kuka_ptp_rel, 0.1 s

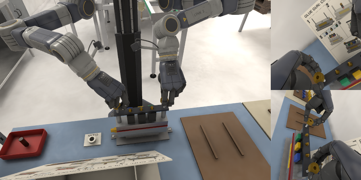R joints 41 87 -85 87 97 -60 -19, 530 -85 1052, 0 0 -100, 47 88 0, 19, tips 15 29 124, 24 62 125, 7 64 125, -10 43 56, -22 42 51. L joints 32 99 -96 101 62 -71 76, 531 85 1053, 0 0 -100, -100 0 0, 18, tips 16 -30 124, 24 -64 125, 7 -62 126, -10 -42 56, -22 -41 51. Torso joints 631. Base. Camera 920 -44 1483, -72 5 -69, 11 99 -4

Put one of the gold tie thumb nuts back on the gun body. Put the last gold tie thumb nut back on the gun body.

R: PTP_REL {A1 0.04, A2 0.02, A3 0.00, A4 0.09, A5 -0.01, A6 0.01, A7 0.05}
R: GRIP(3.9)
R: SET_thumb({thumb_x 0.0, thumb_y 1.0, thumb_z 0.0})
L: PTP_REL {A1 0.02, A2 0.02, A3 0.02, A4 0.08, A5 -0.01, A6 -0.03, A7 0.05}
L: GRIP(3.2)
